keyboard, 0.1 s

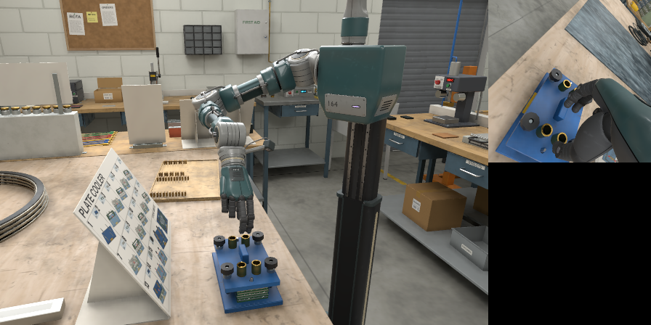R -6 415 769, -2 100 -1, 20 -1 -98, 53, tips 15 13 124, 24 81 126, 6 81 125, -10 40 65, -22 39 59. Base. Camera 545, 0 32 95, 100 0 0

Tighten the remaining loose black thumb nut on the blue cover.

> a19 r5 s9 z7
